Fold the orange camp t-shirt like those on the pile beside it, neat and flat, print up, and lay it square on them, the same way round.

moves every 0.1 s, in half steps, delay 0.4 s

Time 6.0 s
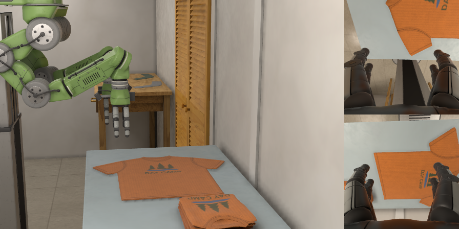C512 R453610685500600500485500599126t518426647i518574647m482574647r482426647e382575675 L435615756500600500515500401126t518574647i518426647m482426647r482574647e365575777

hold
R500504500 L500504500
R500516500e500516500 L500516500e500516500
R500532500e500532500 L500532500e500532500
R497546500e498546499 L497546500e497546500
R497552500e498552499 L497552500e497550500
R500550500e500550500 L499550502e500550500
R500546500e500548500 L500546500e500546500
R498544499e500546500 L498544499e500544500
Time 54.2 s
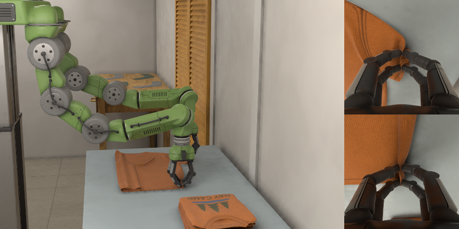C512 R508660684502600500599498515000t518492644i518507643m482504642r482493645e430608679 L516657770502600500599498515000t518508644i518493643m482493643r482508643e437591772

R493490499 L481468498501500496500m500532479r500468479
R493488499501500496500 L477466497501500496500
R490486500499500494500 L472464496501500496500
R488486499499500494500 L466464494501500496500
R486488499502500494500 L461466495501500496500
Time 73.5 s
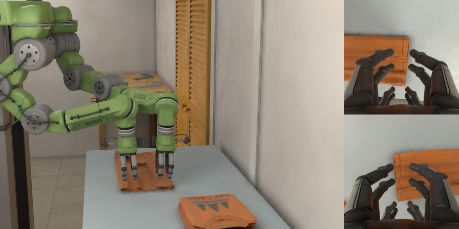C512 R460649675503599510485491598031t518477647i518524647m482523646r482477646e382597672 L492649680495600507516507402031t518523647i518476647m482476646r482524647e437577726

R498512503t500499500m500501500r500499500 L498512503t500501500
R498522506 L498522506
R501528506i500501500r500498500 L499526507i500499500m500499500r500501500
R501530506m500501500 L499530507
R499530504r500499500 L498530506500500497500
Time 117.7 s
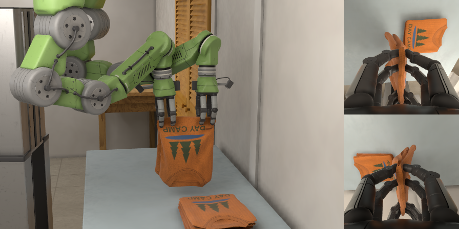C512 R495594645507600505485496599003t519489645i518508643m482511645r482490645e440563593 L528595650499599489515490402004t518510645i518491644m482491644r482511645e457559672

hold
R502498494 L502498494
R509498489 L509498489
R511498486 L511496486
R512498484e506502499 L512496484498500499500
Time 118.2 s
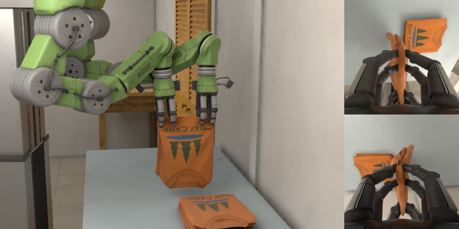C512 R495594645507600505485496599003t519489645i518508643m482511645r482490645e440563593 L528595650499599489515490402004t518510645i518491644m482491644r482511645e457559672

R513496483e506502499 L512496484
R513496483498498499500e506500499 L512496484498498499500
R515496481e506498499 L515494481498498499500e511498496
R516496479 L517496478
R520496475498500499500 L520496477498500499500
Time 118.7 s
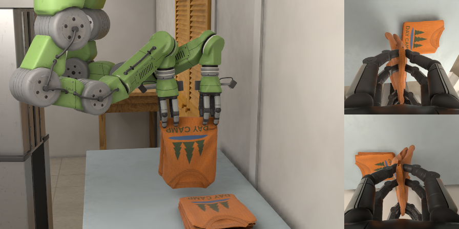C512 R498594642507600505485496599003t519489645i518508643m482511645r482490645e441564592 L531594647500599489515489402004t518510645i518491644m482491644r482511645e460559670

R521496473 L522496474
R522496469 L522496472496498499500
R523496467497500500500e511500496 L523496467e515500494
R524496466497498500500 L524494466497500498500
R527496462 L527494462497500498500
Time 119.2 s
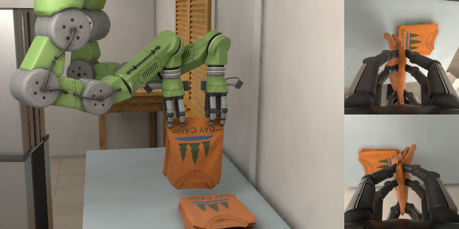C512 R503593636508600504484497599003t519489645i518508643m482511645r482490645e443563591 L536594641500599488516488402004t518510645i518491644m482491644r482511645e466558668

R526496457498498499500 L525494458
R523496454 L523496454497498498500
R519496452 L521496453496498499500
R519498449497500498500 L519496449494498498500
R516498444496498499500 L516496447495498496500
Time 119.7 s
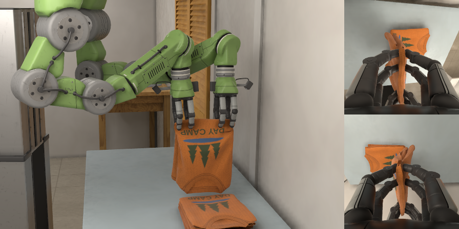C512 R510593626507600503483498599003t519489645i518508643m482511645r482490645e445562589 L543593632500599485516485402004t518511645i518491643m482491644r482511645e473556663

R512498441496498499500 L511498443494500498500
R511498440496500499500 L509498439492500497500
R510500437494500498500 L509500439492500497500
R510500435494500498500 L510500437492500497500
R510500435494500498500 L510498437491500498500
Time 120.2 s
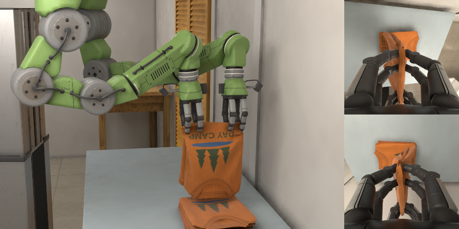C512 R515592612508600501482500598003t519489645i518508643m482511645r482490645e445562586 L548593618501598482517482403004t518511645i518491643m482491644r482511645e480556657

R509500436 L510500437491498498500
R509502436494500501500 L509500436491498495500i500532480
R509502439493500499500 L508500441491500495500
R510500442 L508500443492500497500
R507500445494500498500 L508502448492500497500
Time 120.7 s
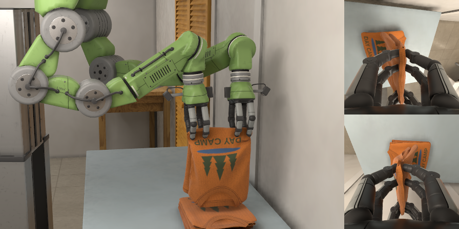C512 R518593595509600498482504598003t519489645i518508643m482511645r482490645e444563582 L551593601502597476517476405004t518511645i518491643m482491644r482511645e484555649

R506502449 L506502449492500497500
R505502454496500499500 L507502455494500498500r500464477
R507502458496500499500 L506502459494500498500
R507502462496500499500 L505502464494500498500
R503504467496500499500 L504502468494500498500
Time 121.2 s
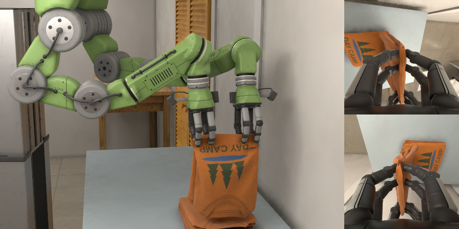C512 R521594579509599494482508598003t519489645i518508643m482510645r482489645e445563580 L554594585504595470517470406003t518511645i518492643m482492644r482511645e487553643

R502506471r500536476 L504506472t500475485
R503510477 L501510476
R502514478 L502514478
R502516481 L501516483
R501516483 L501516486
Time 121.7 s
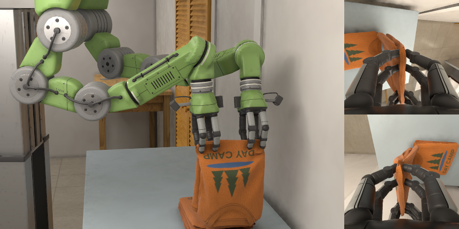C512 R523595569509599491482510598003t519489645i518508643m482510645r482489645e446564578 L556595575504594467516466407003t518511645i518492643m482492644r482511645e489550638

R501516486 L501514486
R500516487 L501516488
R500514490 L500514490
R500512490 L499512492
R499510492 L499510492
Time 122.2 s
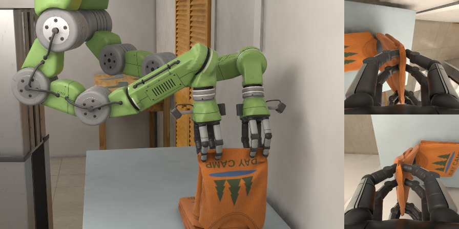C512 R524599564510599491482510598003t519489645i518508643m482510645r482489645e447567577 L557600570504594466516466407003t518511645i518492643m482492644r482511645e490548635

R498506496 L498506496
hold
hold
hold
hold
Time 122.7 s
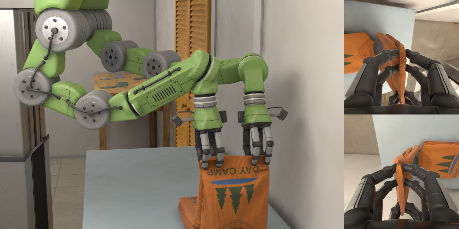C512 R524603561509599491482510598003t519489645i518508643m482510645r482489645e447570576 L557603567505594466516466407003t518511645i518492643m482492644r482511645e491546633

hold
hold
R498498503 L496496505
hold
hold
hold
